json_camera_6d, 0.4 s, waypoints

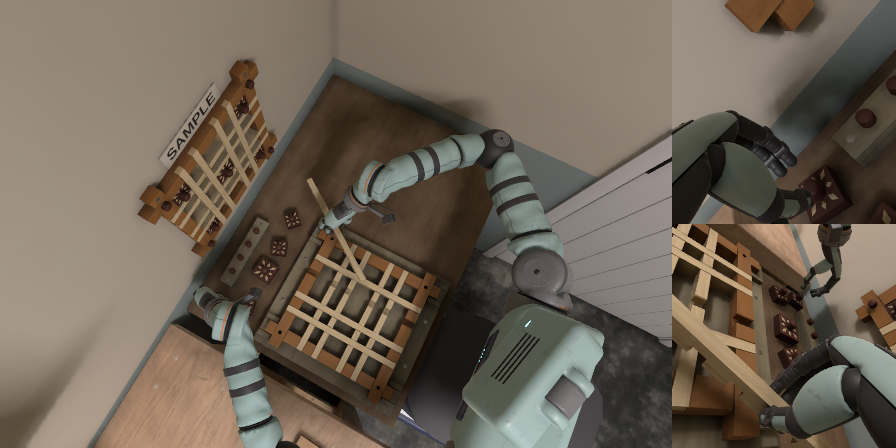R -2 10 1051, -6 30 95, -90 40 -18, 11, tips 12 27 105, 18 50 105, 3 51 105. L -294 184 1018, -5 26 96, 86 50 -10, 23, tips 13 -22 104, 18 -57 105, 4 -57 105. Base. Camera 1091, 0 -28 -96
{"right": {"position": [-0.002, 0.010, 1.051], "rotation": [0.430, 0.869, -0.245, -0.901, 0.396, -0.177], "gripper": 0.011, "thumb": [0.012, 0.027, 0.105], "index": [0.018, 0.050, 0.105], "middle": [0.003, 0.051, 0.105]}, "left": {"position": [-0.294, 0.184, 1.018], "rotation": [0.509, -0.824, 0.250, 0.859, 0.502, -0.096], "gripper": 0.023, "thumb": [0.013, -0.022, 0.104], "index": [0.018, -0.057, 0.105], "middle": [0.004, -0.057, 0.105]}, "base": [0.000, 0.000, 0.000]}

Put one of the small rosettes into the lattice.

{"right": {"position": [0.045, 0.129, 1.018], "rotation": [0.787, 0.591, -0.178, -0.616, 0.739, -0.272], "gripper": 0.000, "thumb": [0.013, 0.032, 0.104], "index": [0.018, 0.047, 0.104], "middle": [0.003, 0.050, 0.105]}, "left": {"position": [-0.294, 0.184, 1.018], "rotation": [0.509, -0.824, 0.250, 0.859, 0.502, -0.096], "gripper": 0.023, "thumb": [0.013, -0.021, 0.104], "index": [0.017, -0.058, 0.105], "middle": [0.004, -0.057, 0.105]}, "base": [0.000, 0.000, 0.000]}
